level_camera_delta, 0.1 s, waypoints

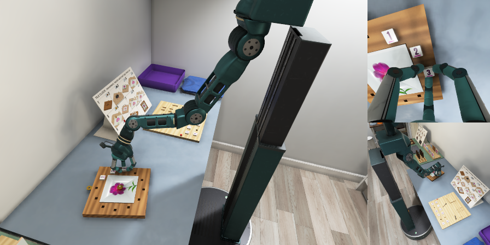R -210 813 694, 0 100 0, 66 0 75, 21, tips 0 -21 152, 15 9 151, -16 9 152. Base. Camera 857, 5 60 80, 100 -9 0

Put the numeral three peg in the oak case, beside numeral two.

R500506500500500500485t500505498i498497498m503496498 B499500500
